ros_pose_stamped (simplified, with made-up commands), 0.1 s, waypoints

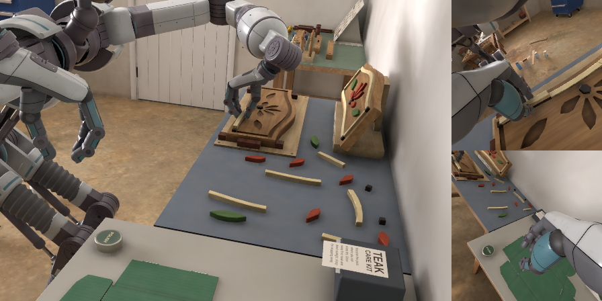R 399 -639 272, -1 1 -100, 94 35 0, 23, tips 21 36 153, 33 80 155, 9 80 154. L 630 135 65, -1 8 -100, 98 -21 -3, 9, tips 21 -42 153, 33 -72 155, 9 -71 154. Camera 721 -1272 609, -9 89 -44, 99 13 6
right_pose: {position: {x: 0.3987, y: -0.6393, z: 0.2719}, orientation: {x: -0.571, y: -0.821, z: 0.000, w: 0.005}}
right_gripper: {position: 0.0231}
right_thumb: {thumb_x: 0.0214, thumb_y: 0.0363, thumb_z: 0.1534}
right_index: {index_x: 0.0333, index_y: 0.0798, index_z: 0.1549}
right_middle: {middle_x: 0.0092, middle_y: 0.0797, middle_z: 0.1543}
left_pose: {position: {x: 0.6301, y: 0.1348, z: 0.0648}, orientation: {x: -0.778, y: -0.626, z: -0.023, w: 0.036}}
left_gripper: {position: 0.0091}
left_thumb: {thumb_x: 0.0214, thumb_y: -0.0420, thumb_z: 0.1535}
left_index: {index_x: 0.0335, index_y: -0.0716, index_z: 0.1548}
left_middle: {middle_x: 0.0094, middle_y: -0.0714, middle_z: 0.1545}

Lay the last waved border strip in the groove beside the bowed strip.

right_pose: {position: {x: 0.3995, y: -0.6396, z: 0.2723}, orientation: {x: -0.571, y: -0.821, z: 0.000, w: 0.004}}
right_gripper: {position: 0.0233}
right_thumb: {thumb_x: 0.0214, thumb_y: 0.0364, thumb_z: 0.1534}
right_index: {index_x: 0.0333, index_y: 0.0804, index_z: 0.1548}
right_middle: {middle_x: 0.0092, middle_y: 0.0804, middle_z: 0.1544}
left_pose: {position: {x: 0.6305, y: 0.1346, z: 0.0646}, orientation: {x: -0.778, y: -0.626, z: -0.023, w: 0.036}}
left_gripper: {position: 0.0000}
left_thumb: {thumb_x: 0.0223, thumb_y: -0.0507, thumb_z: 0.1511}
left_index: {index_x: 0.0327, index_y: -0.0674, index_z: 0.1531}
left_middle: {middle_x: 0.0089, middle_y: -0.0683, middle_z: 0.1533}
